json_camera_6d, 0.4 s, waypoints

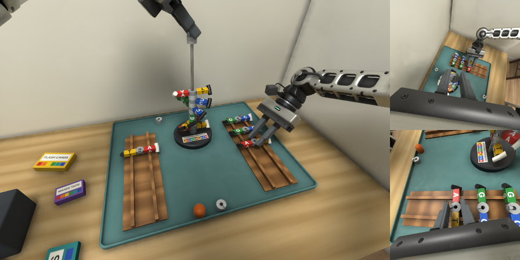R 189 27 550, -57 77 29, -47 -59 66, 26. L -7 -225 400, 59 40 71, 41 60 -68, 22. Base. Head -12 42. Camera 428, 0 -75 -66
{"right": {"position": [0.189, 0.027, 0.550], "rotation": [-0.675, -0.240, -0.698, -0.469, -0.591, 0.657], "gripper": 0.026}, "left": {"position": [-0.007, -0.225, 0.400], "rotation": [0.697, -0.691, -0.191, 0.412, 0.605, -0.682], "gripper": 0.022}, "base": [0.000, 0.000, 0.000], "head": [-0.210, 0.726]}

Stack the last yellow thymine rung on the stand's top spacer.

{"right": {"position": [0.189, 0.026, 0.550], "rotation": [-0.678, -0.250, -0.691, -0.461, -0.587, 0.665], "gripper": 0.000}, "left": {"position": [-0.008, -0.196, 0.427], "rotation": [0.694, -0.696, -0.186, 0.423, 0.602, -0.677], "gripper": 0.000}, "base": [0.000, 0.000, 0.000], "head": [-0.210, 0.726]}
